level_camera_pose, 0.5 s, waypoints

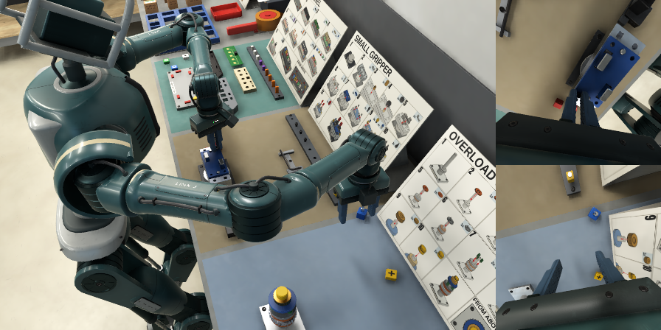R 197 830 682, 0 100 -1, 97 0 26, 63. L -152 851 973, 1 100 1, -83 1 -56, 9. Base. Camera 938, -5 69 72, 100 7 0
R549707420500600499597500526063 L462713493501600501417501444009 B500500500

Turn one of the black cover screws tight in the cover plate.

L461713493500600501401500512000
